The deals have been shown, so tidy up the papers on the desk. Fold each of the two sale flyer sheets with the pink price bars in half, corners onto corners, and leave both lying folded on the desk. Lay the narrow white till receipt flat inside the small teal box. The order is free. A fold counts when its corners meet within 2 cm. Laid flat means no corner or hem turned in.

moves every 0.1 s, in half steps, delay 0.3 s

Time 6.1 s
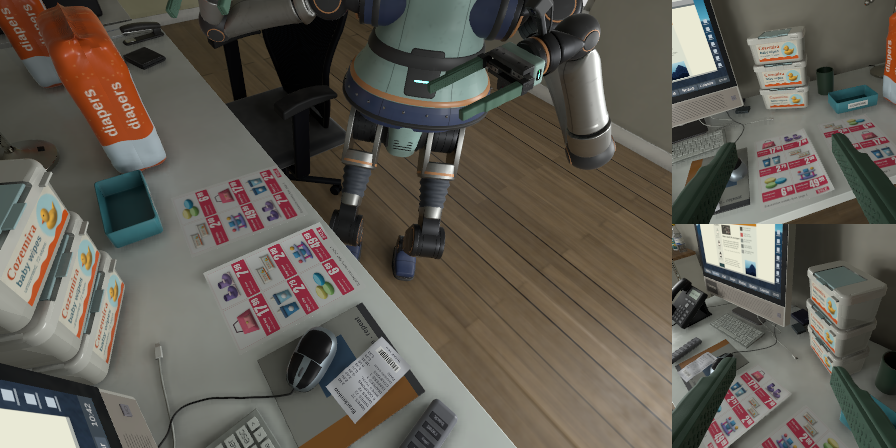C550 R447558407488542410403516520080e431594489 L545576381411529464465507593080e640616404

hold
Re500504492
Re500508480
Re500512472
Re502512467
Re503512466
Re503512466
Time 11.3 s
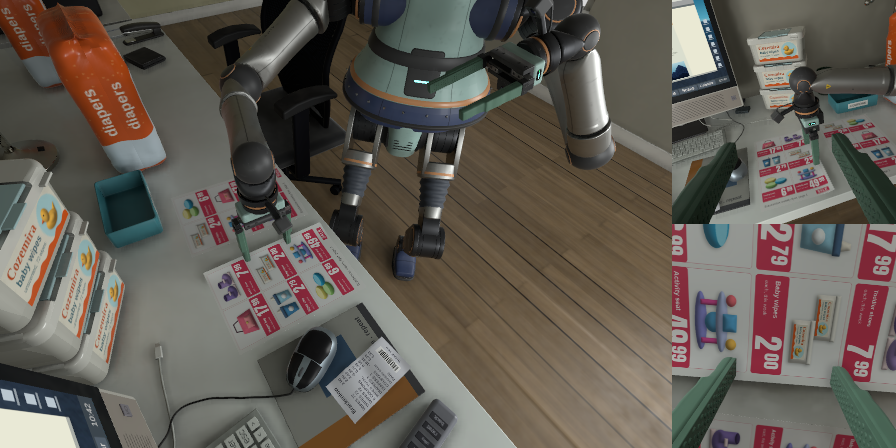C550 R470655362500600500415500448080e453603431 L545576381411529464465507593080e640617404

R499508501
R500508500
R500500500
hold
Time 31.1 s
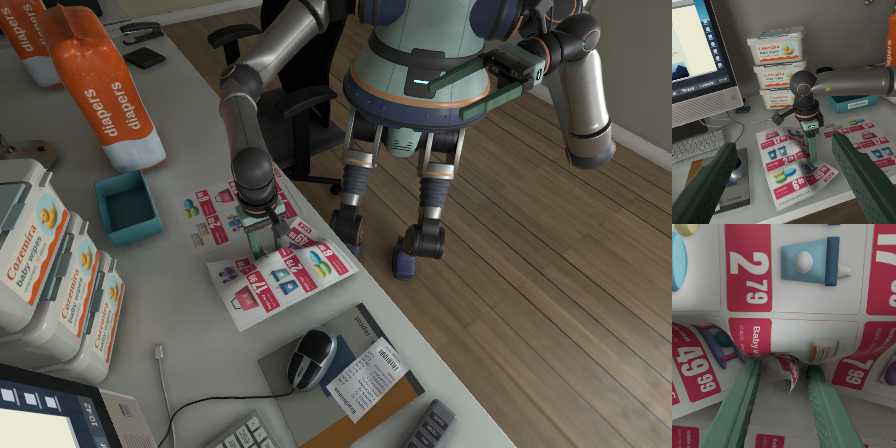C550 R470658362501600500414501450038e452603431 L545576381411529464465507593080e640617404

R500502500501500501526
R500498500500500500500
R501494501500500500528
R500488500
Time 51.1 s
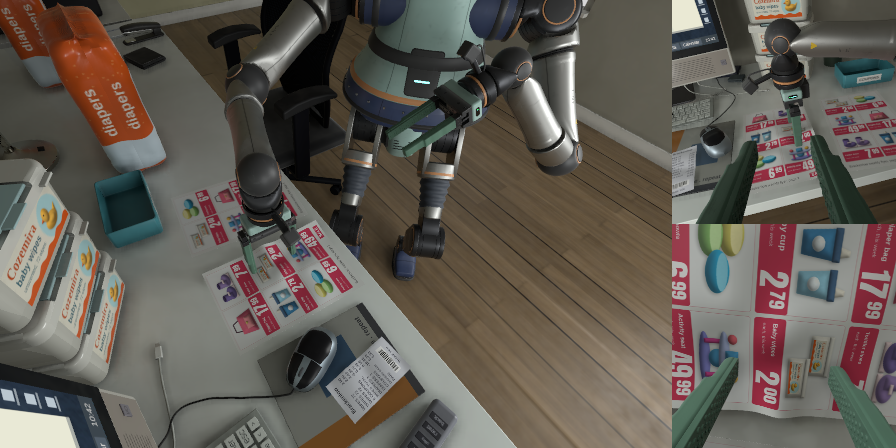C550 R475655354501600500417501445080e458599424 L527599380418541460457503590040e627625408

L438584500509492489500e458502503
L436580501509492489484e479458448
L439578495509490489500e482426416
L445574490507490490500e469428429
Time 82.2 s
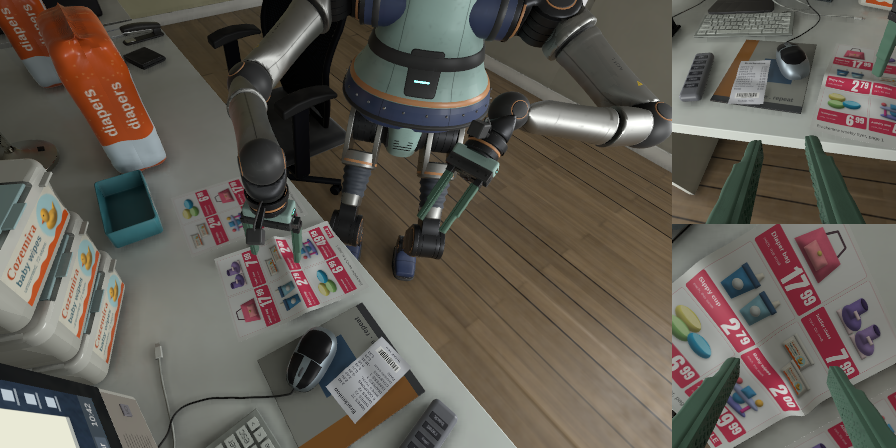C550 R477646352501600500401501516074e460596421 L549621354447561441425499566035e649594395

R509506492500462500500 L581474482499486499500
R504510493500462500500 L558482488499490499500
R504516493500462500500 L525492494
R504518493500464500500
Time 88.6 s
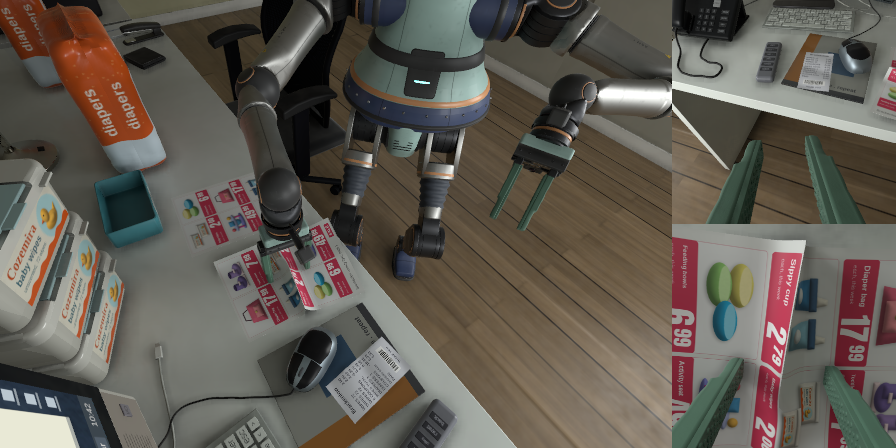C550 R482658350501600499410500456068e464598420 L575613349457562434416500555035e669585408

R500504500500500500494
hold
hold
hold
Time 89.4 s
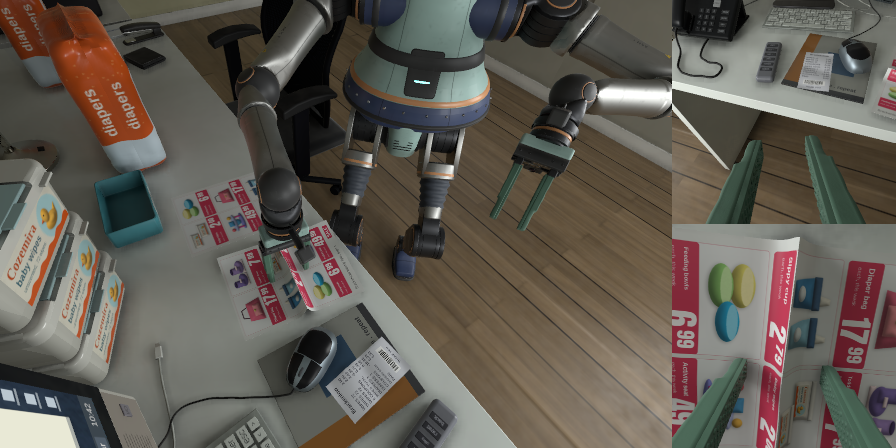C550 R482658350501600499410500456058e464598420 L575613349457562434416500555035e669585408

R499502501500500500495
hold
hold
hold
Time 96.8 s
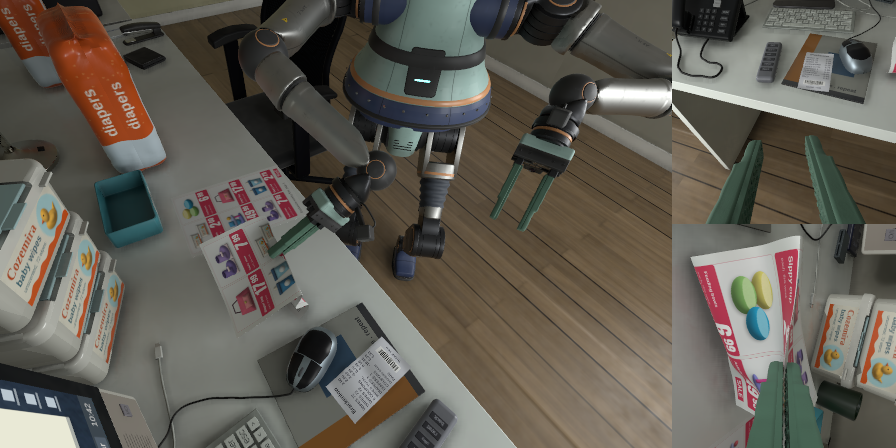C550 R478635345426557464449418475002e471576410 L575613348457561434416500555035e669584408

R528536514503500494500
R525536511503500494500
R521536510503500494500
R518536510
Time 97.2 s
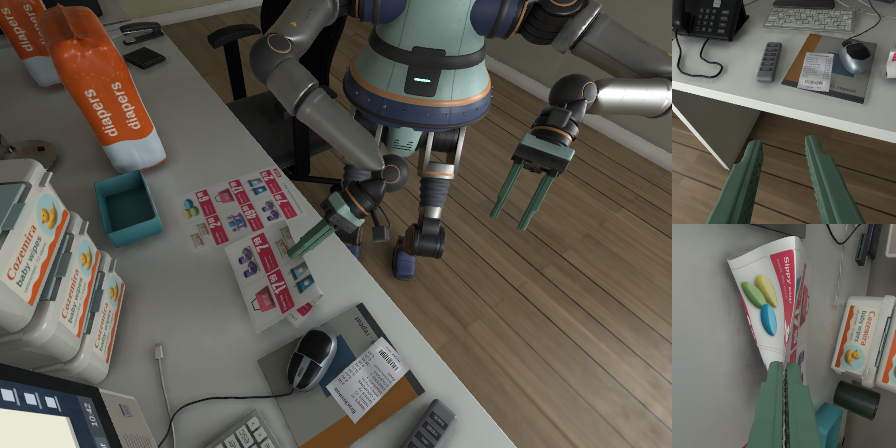C550 R485642349428559464447420473002e475578409 L575613348457562434416500555035e669584408

R514530509501500496500
R510522504
R504512501
hold
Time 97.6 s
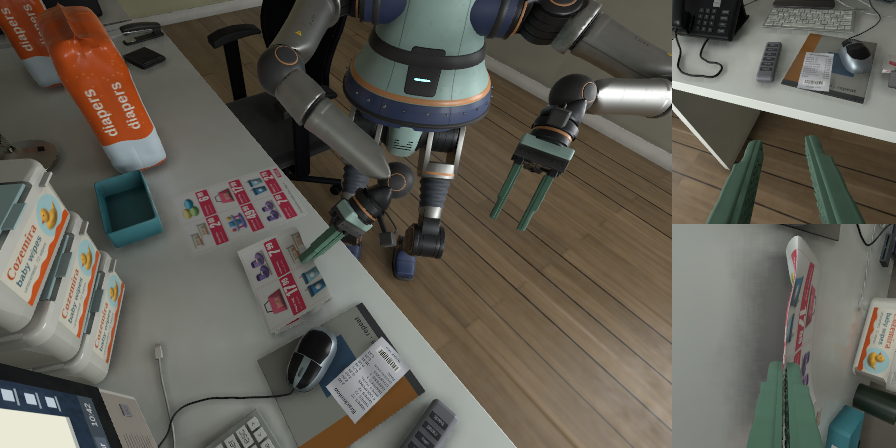C550 R490649351430563466444422472002e478582408 L575613348457562434416500555035e669584408

hold
hold
R500496500501500499511
R501494501501498499514
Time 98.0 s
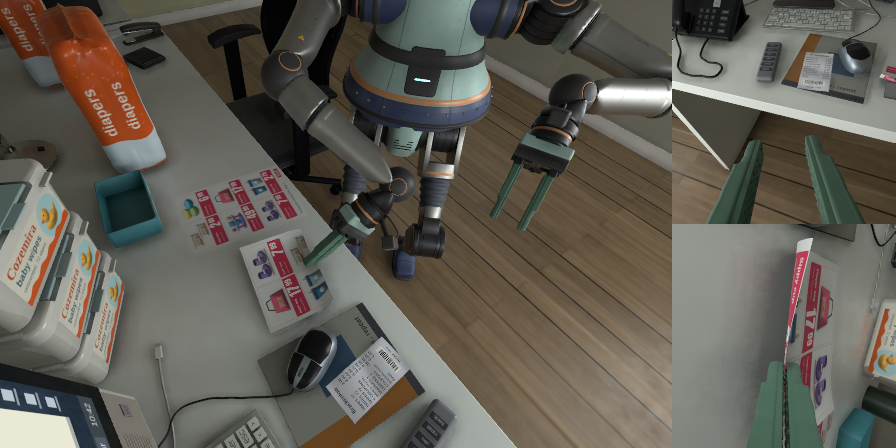C550 R491653352431564466443423472002e479584408 L575613348457562434416500555035e669584408

R511490506501498496500
R521488510503500494500
R525486511504500493500
R523482511506500489500
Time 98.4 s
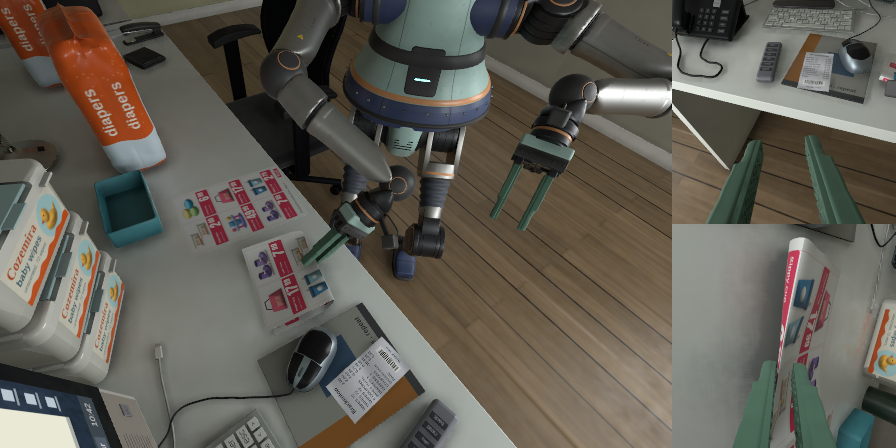C550 R492653352432565466442424471016e478583409 L575613348457562434416500555035e669584408

R510472507510502482500
R501462501513502473497
R497456497514500469500
R496454496514500469497
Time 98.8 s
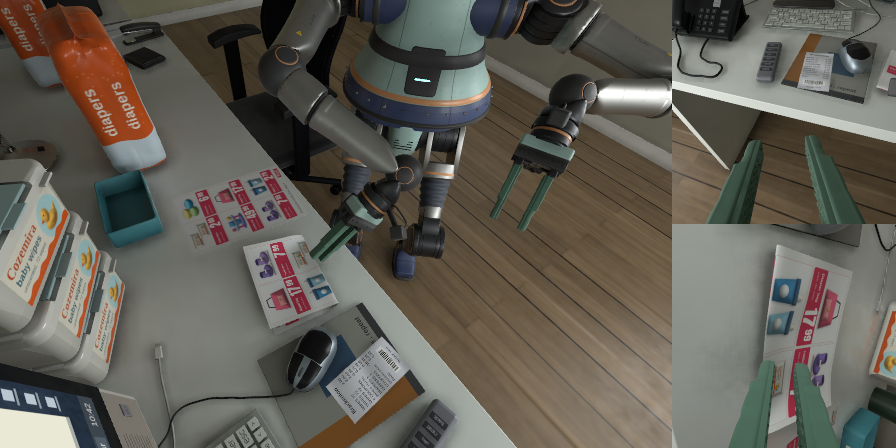C550 R496649355436569468438428468016e478581408 L575613348457562434416500555035e669584408

R494452497516500470500
R496456499514500472500
R497474497509500483500
hold
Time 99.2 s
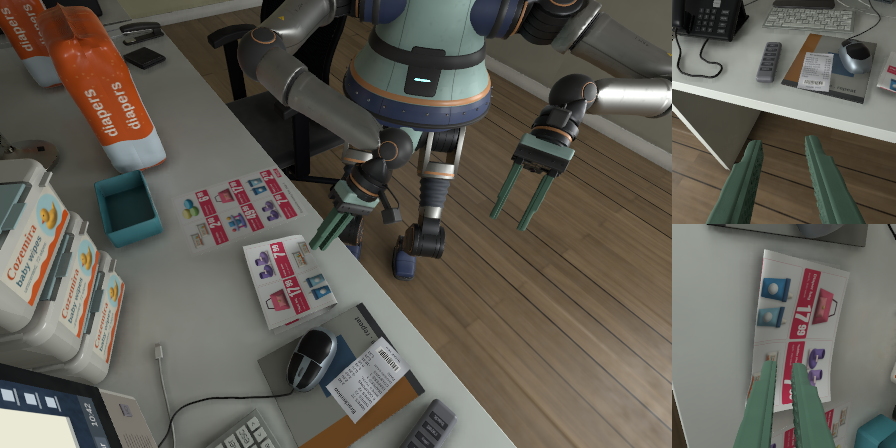C550 R496640355452584476424446462012e469575411 L575613348457562434416500555035e669584408

R500500500501500499500
R501500501
hold
hold
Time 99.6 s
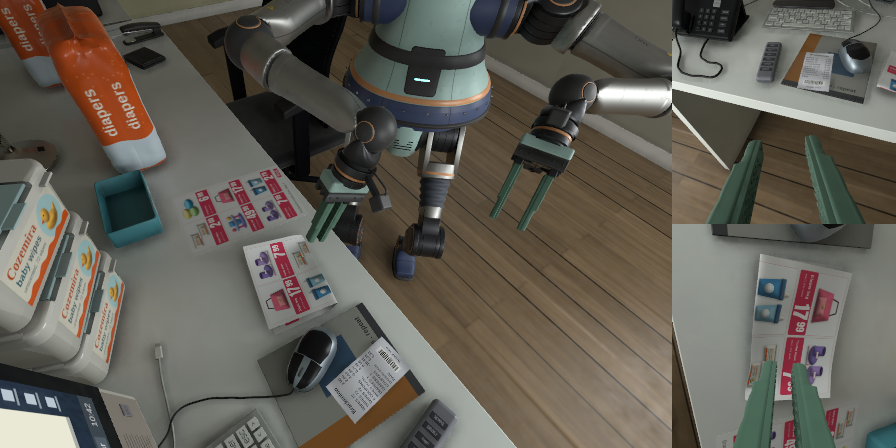C550 R495634354463591482418459459012e465572413 L575613348457562434416500555035e669584408

hold
R507520476500502497497
R516538451503504494494
R520550435503506492500
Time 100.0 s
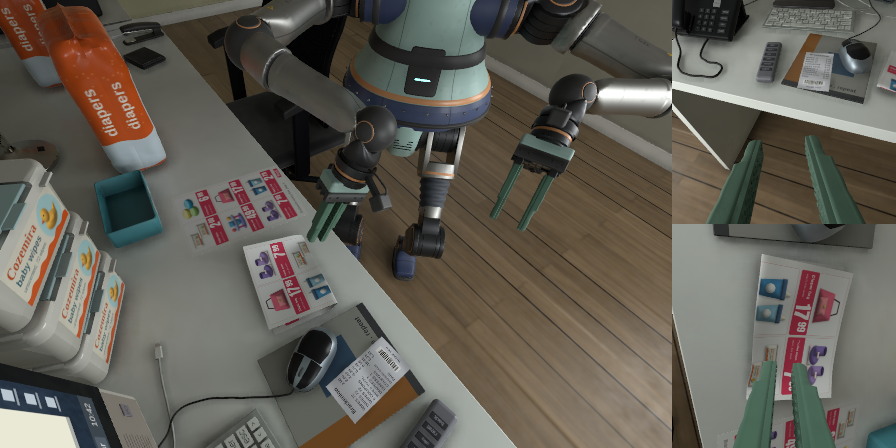C550 R496634354464592482418460459012e464572413 L575613348457562434416500555035e669584408

R522554428503506489495
R519556439503504492500
R514556458500504494500
R506550477
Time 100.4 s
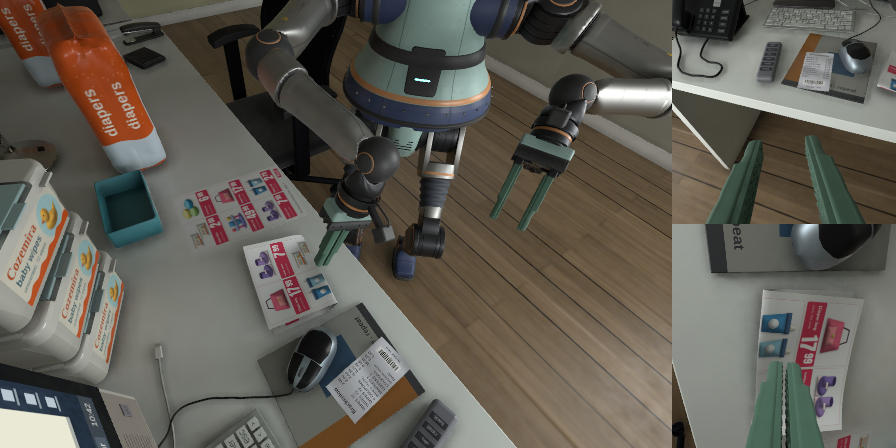C550 R499643344468594486415465461000e473576409 L575613348457562434416500554035e669584408

R501542490
R500526497
hold
R499500499500500500500
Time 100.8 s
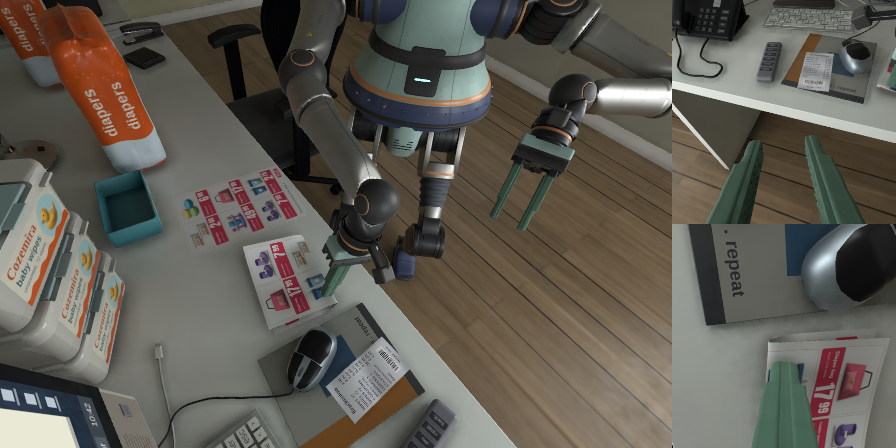C550 R502653336471595488412469463000e487582406 L575613348457562434416500554035e668584408

hold
hold
hold
R500502500
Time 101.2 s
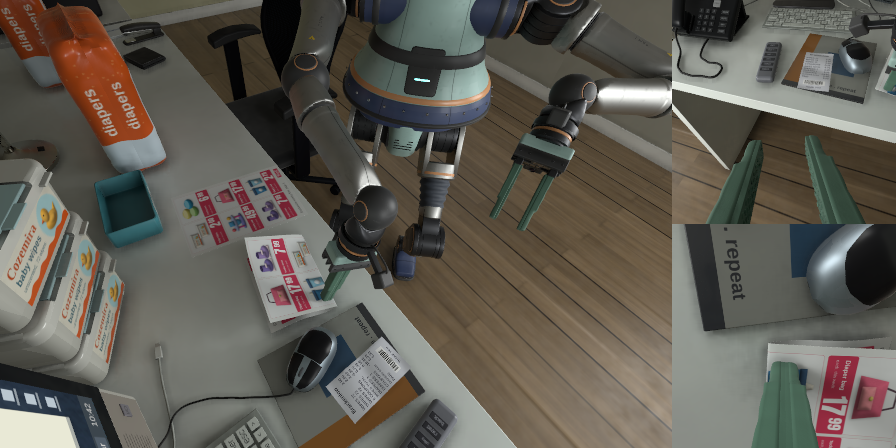C550 R502656336471595488413469463000e489584406 L575613348457562434416500555035e669584408

R500508500
R500510500
R500510500
R500510500
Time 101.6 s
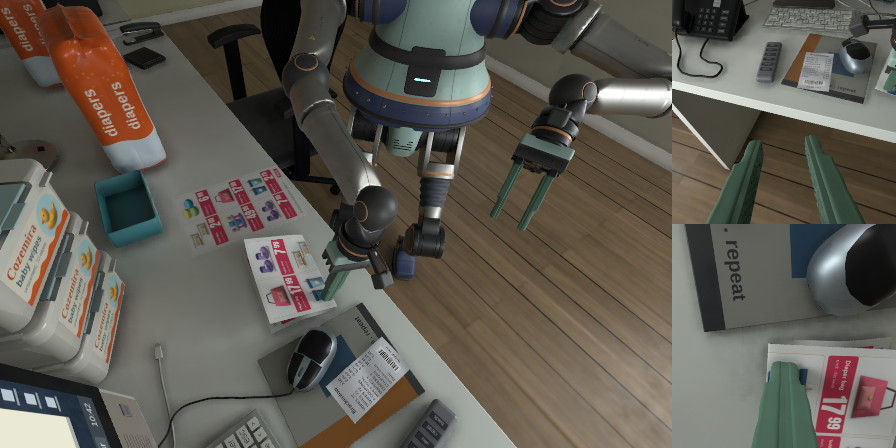C550 R502656335471595488413469463000e489584406 L575613348457562434416500555035e669584408

R500512500
R500502500
hold
hold
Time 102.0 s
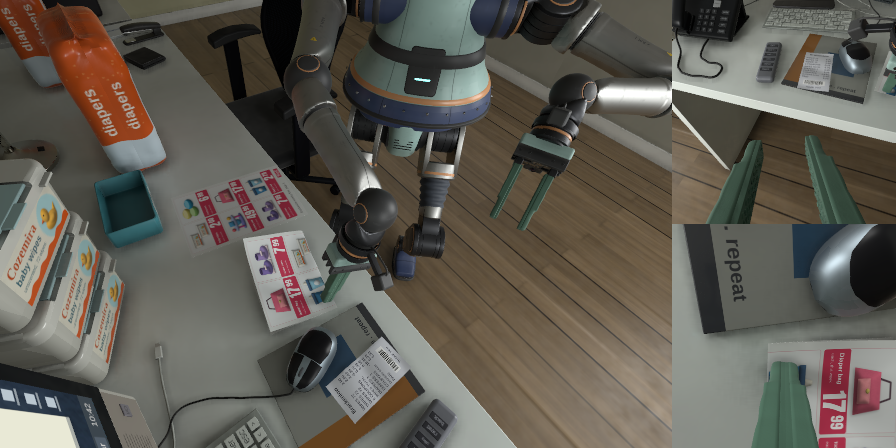C550 R502658335471595487413469463000e490585406 L575613349457561434416500555035e669584408

hold
hold
hold
R494486511
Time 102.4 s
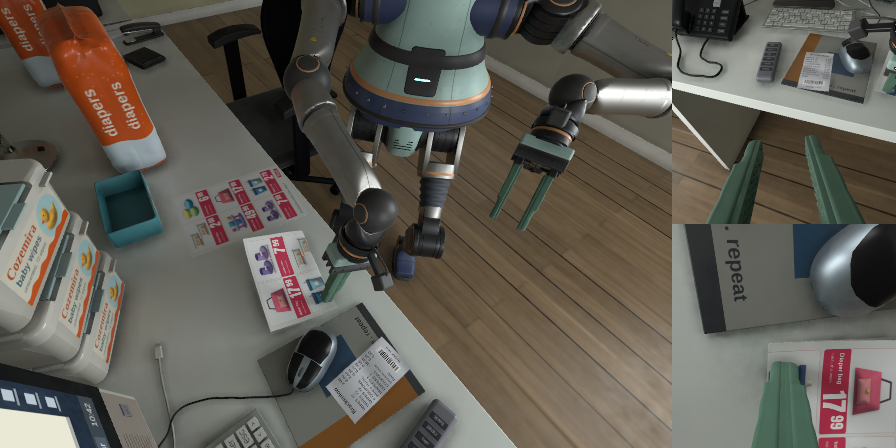C550 R502658335471595488413469463000e490585406 L575613349457562434416500555035e669584408

R489474525
R480478542
R476492558
R473500563
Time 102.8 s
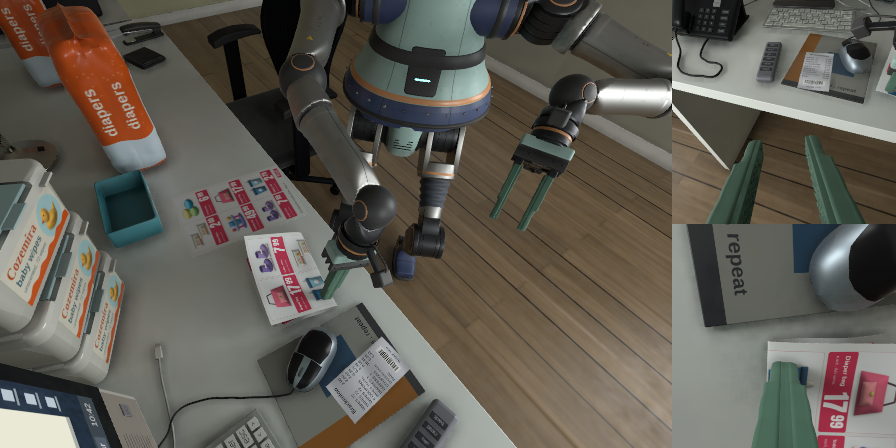C550 R501656337471595488413469463000e487584407 L575613348457562434416500555035e669584408

R473500561
R471500562
R473500563
R473502563
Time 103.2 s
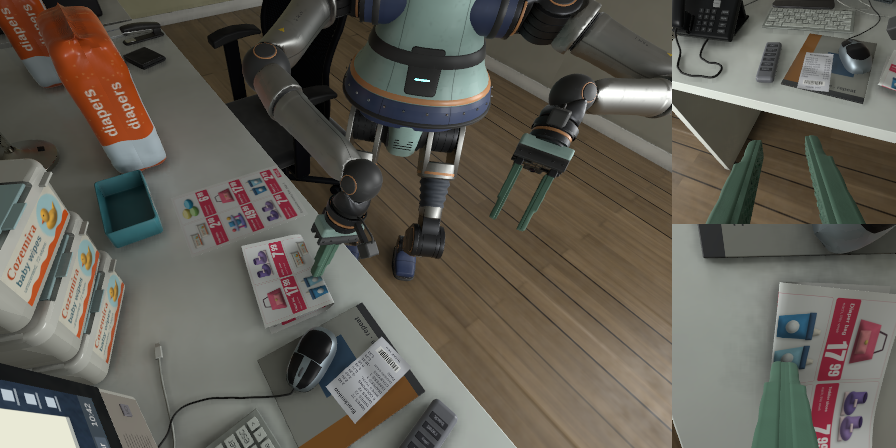C550 R496654349471595487413468463000e471582411 L575613348457562434416500555035e669584408

R474504559
R483514539
R493526518
R497534506
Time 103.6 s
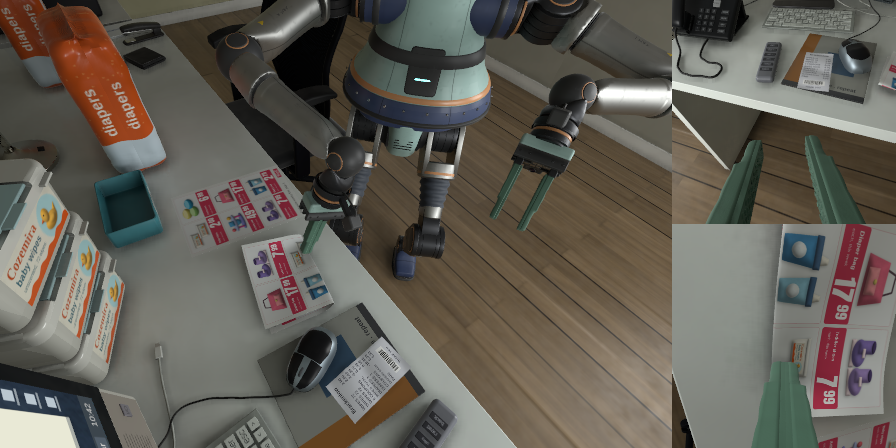C550 R489654363471595487413468463000e458582418 L575613348457562434416500555035e669584408

R499532501
R499526501
hold
hold
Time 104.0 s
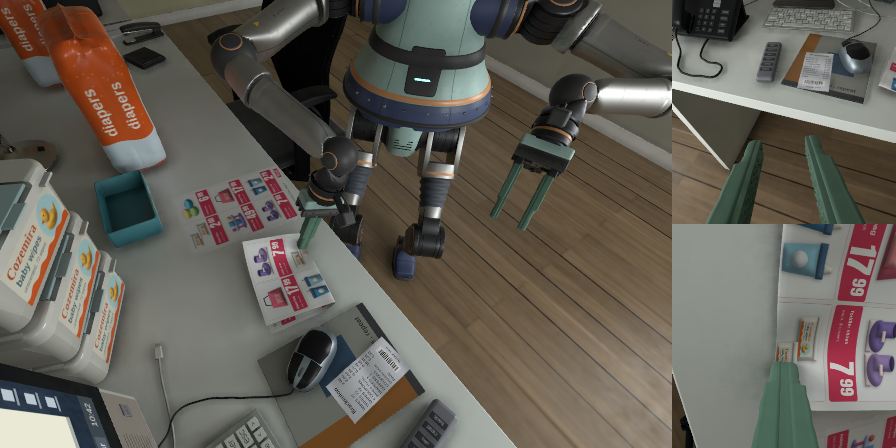C550 R488657367471595487413468463000e454583422 L575613349457562434416500555035e669584408

hold
hold
R499530501
R499534501
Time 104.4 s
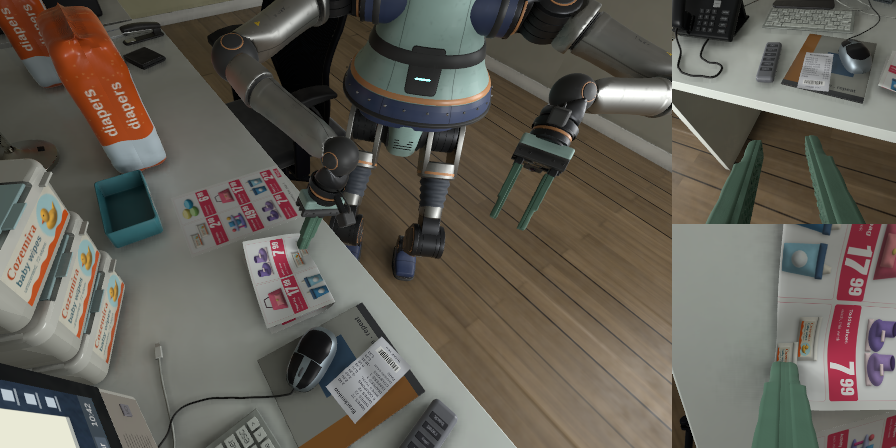C550 R488657367471595487413468463000e454583421 L575613349457561434416500555035e669584408

R497538500
R499504499
hold
hold
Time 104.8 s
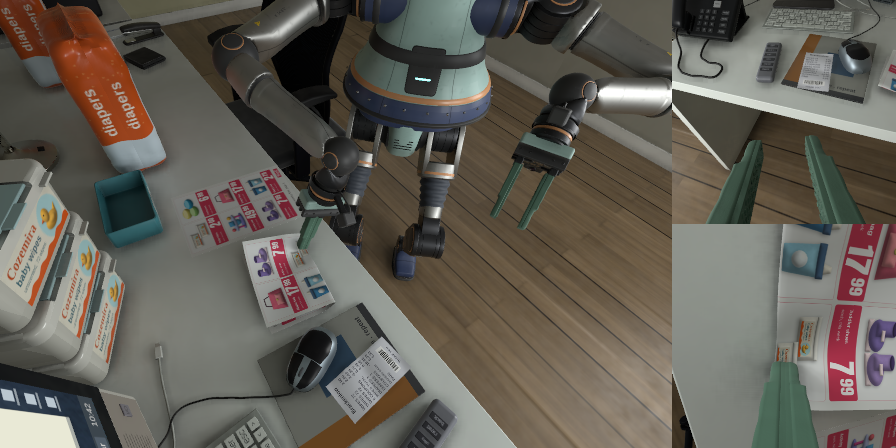C550 R488657367471595487413468463000e455583421 L575613349457561434416500555035e669584408

hold
hold
hold
R499484501 L500502500
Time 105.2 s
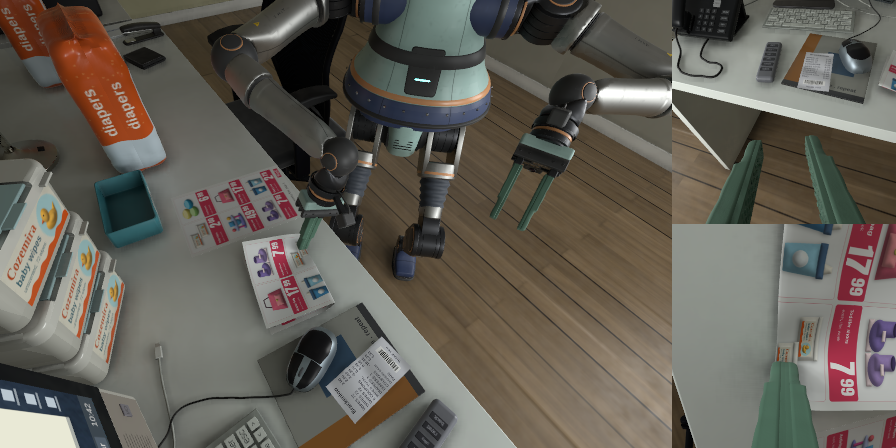C550 R488657366471595488413469463000e454583421 L575613349457561434416500555035e669584408

R497466503
R490456496
R480462494
R460478488
R444494486
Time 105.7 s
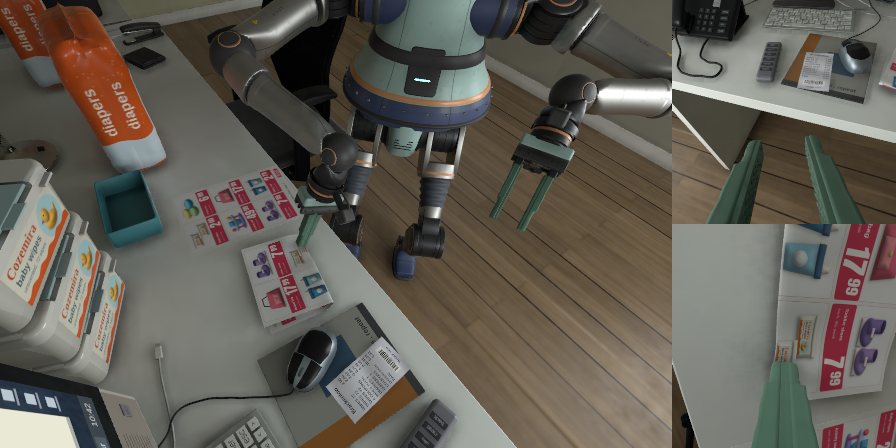C550 R487654367471595488413469463000e453582422 L575613348457562434416500555035e669584408

R435500483
R434500481
R434500481
R439502484
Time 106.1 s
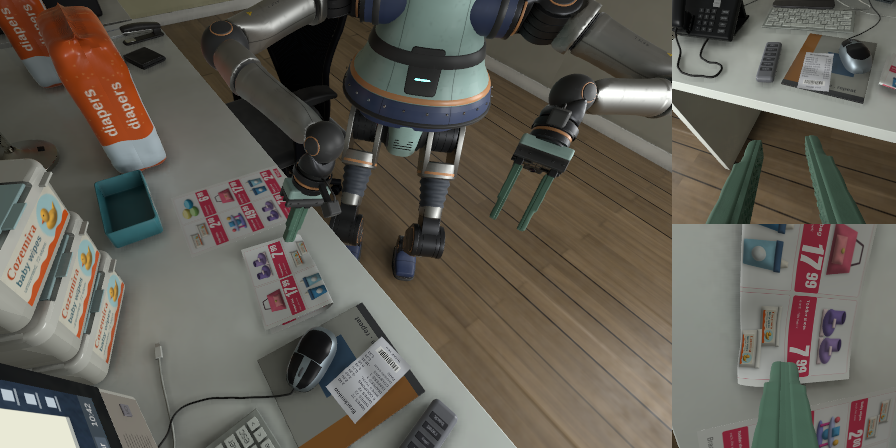C550 R481649365471595488413469463000e450579424 L575613349457562434416500555035e669584408

R459514490
R483526497
R494532500
R500530500
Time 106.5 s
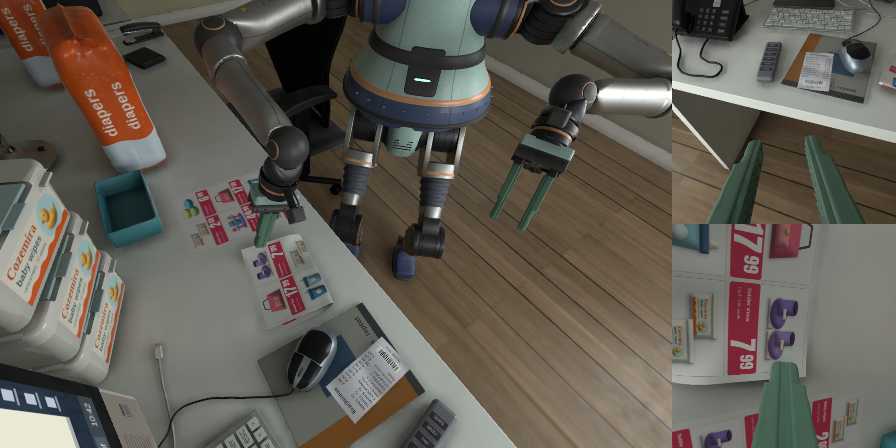C550 R466649361471595488413469463000e446578428 L575613348457562434416500555035e669584408

R500518500
R500508500
hold
hold
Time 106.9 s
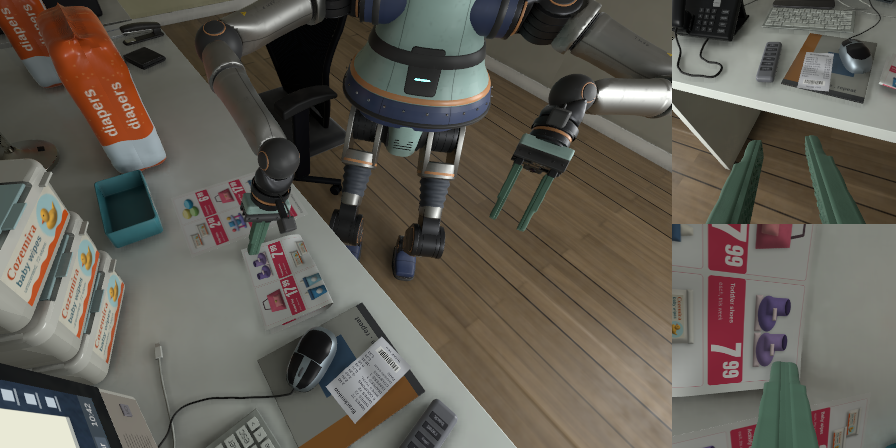C550 R463655360471595488413469463000e446581428 L575613348457562434416500555035e669584408

hold
R500504500
R500508500
R500510500
R500508500
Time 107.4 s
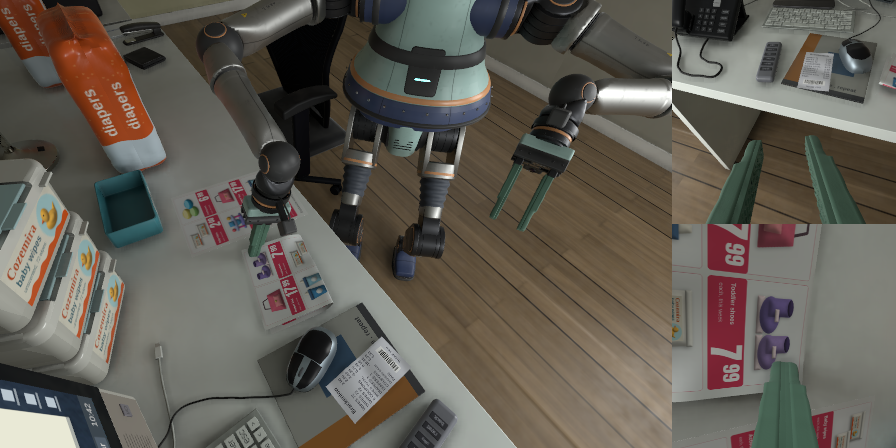C550 R463656360471595488413469463000e447581428 L575613348457562434416500555035e669584408

R500508500
R500510500
R500500500
hold
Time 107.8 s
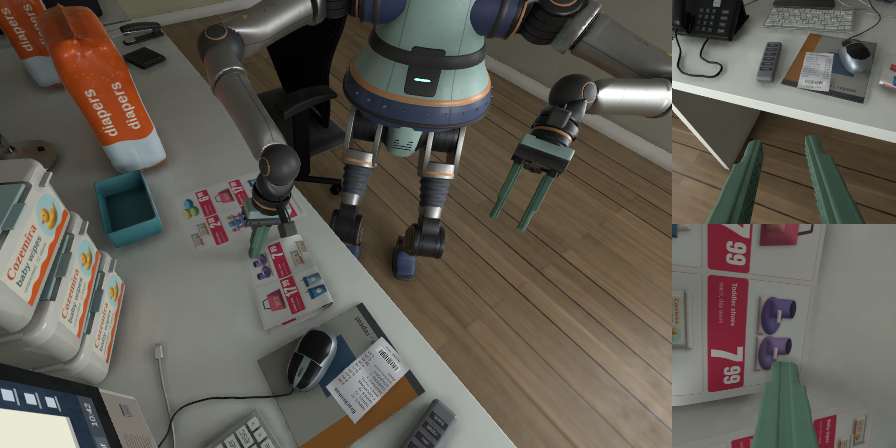C550 R463657360471595487413469463000e447582428 L575613348457562434416500555035e669584408

hold
hold
hold
hold
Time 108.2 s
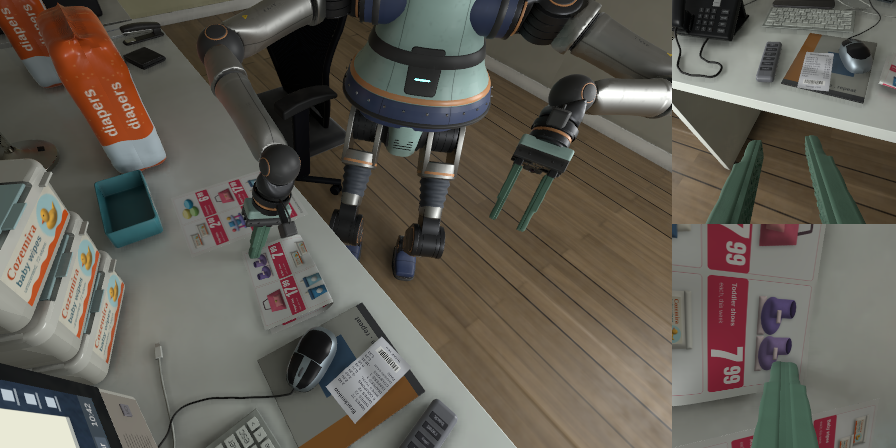C550 R463657360471595488413469463000e447582428 L575613348457562434416500555035e669584408

R500496500
R500472500
R500450500
R500460500
R500486500
hold
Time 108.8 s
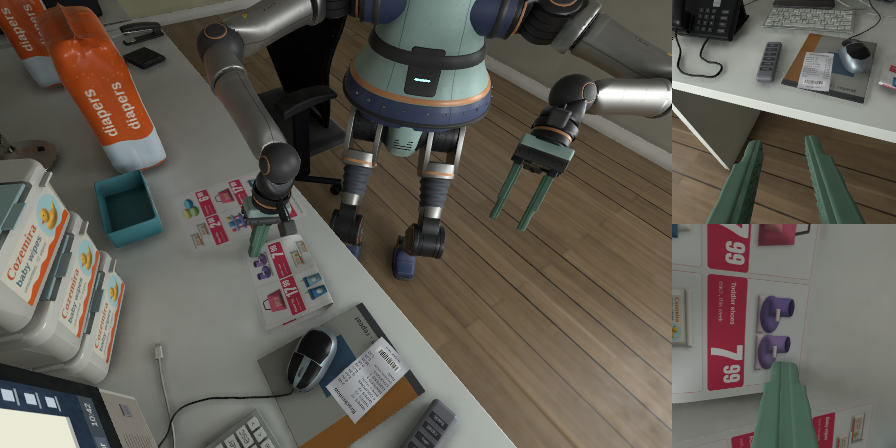C550 R463655360471595488413469463000e446581428 L575613348457562434416500555035e669584408

hold
R497496514501498496510
R494492528501496490525
R491488537501494487500
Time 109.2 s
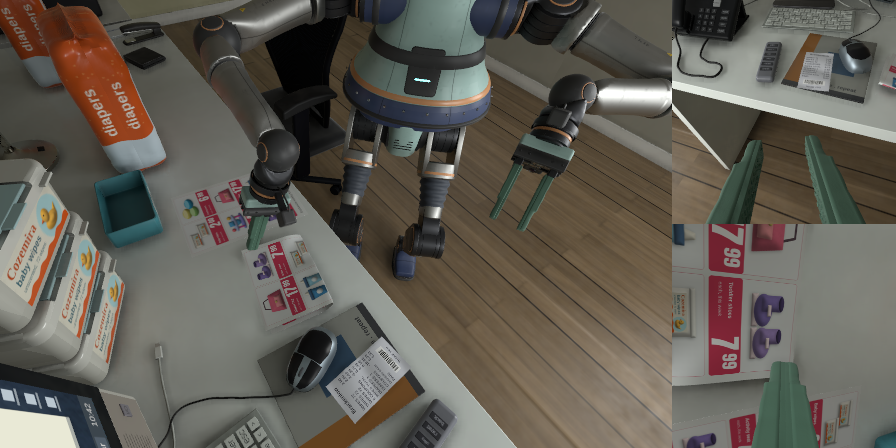C550 R463650360471595487413469463000e446579429 L575613348457562434416500555035e669584408

R491488542501494487533
R491486545503494486500
R490488547503494486530
R487490547503494486500
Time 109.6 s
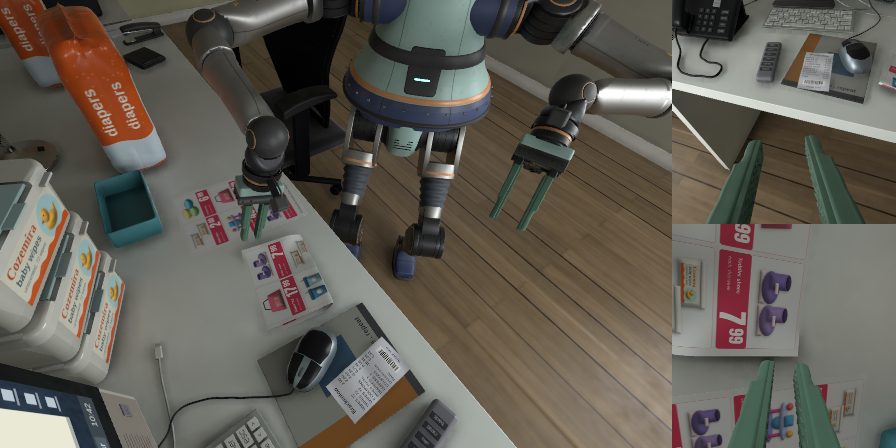C550 R462648366478597488412475460021e441578434 L575613348457562434416500555035e669584408

R487494547503494486522
R483500551506496486500
R477508554509498489513
R473518555511500492500
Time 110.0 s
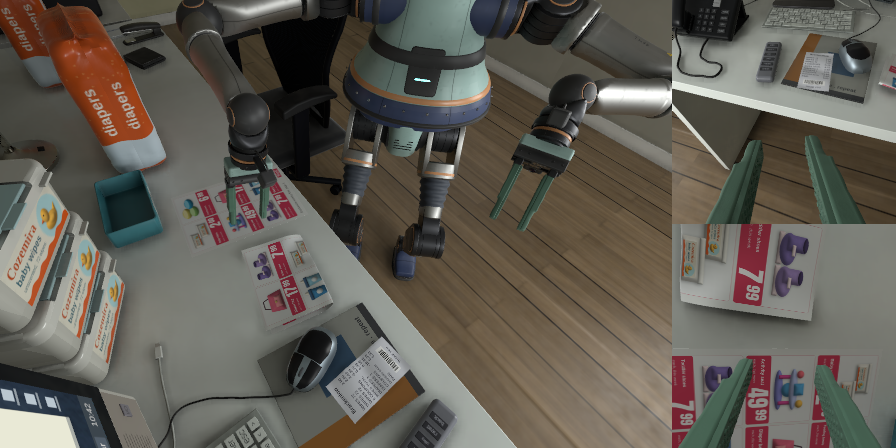C550 R459645376489599488412485455057e434576445 L575613348457562434416500555035e669584408

R473526558513500493506
R474526551511500494500
R477520542509500494500
R486512525506500497500
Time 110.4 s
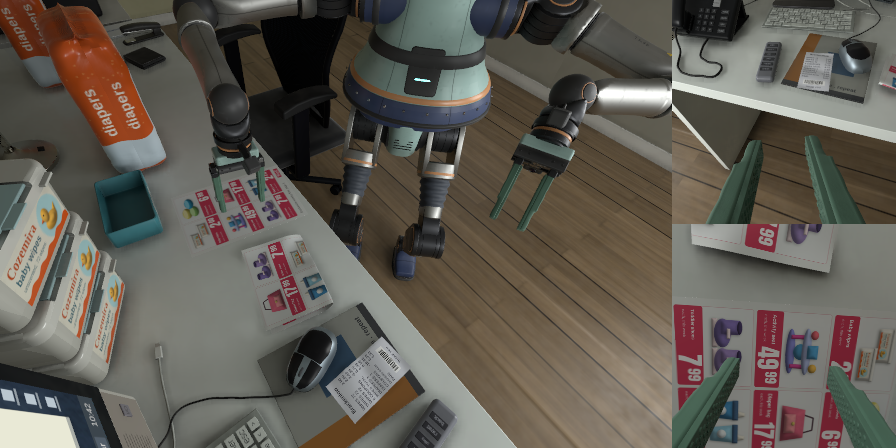C550 R455647387496600494412494454074e430576456 L575613348457562434416500555035e669584408

hold
hold
hold
R500502500
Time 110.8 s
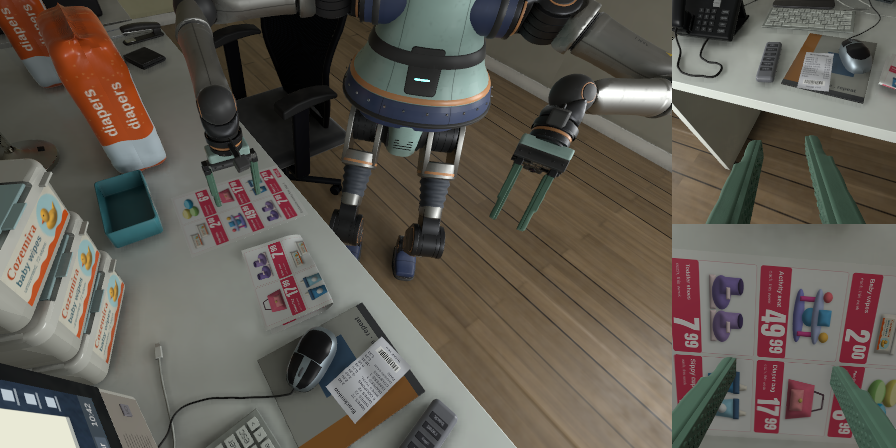C550 R450651396500600500412500453080e428576462 L575613349457562434416500555035e669584408

R499508499
R499512499
R499512499500498500500
R499512499
R499512499
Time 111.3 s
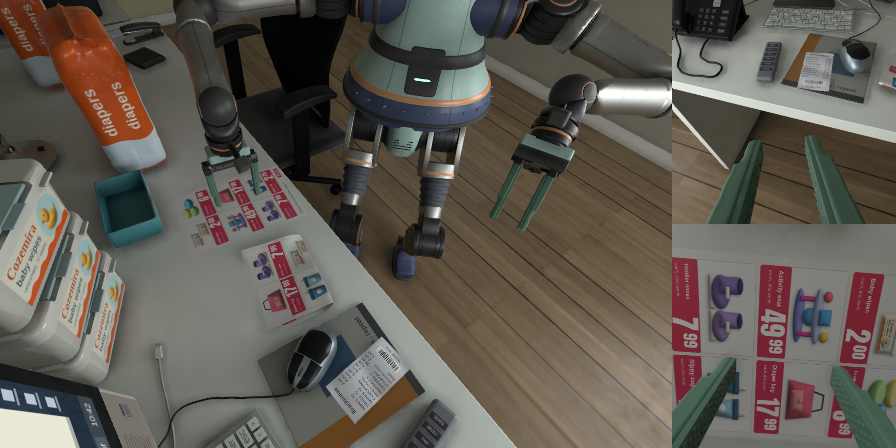C550 R450652395500600500412500453080e428577462 L575613348457562434416500555035e669584408

R499510499
R499510499500498500500
R500510497
R501510499
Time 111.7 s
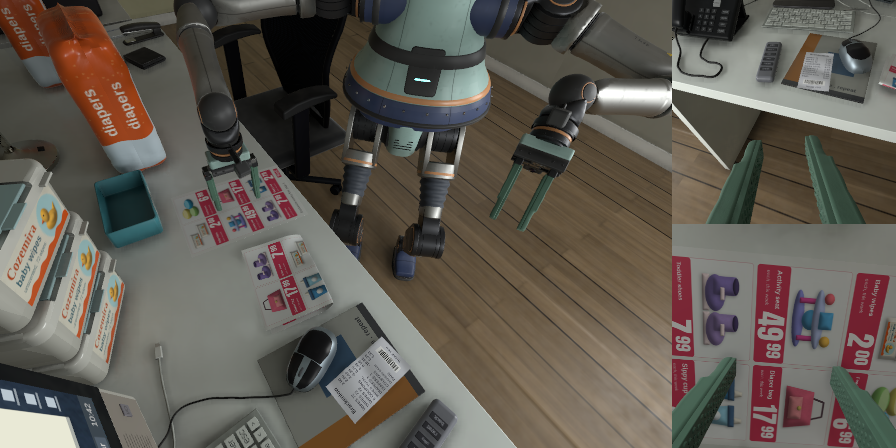C550 R450655395500600500412500452080e429577461 L575613348457562434416500555035e669584408

R500510500
R500510500
R500508500
R500500500
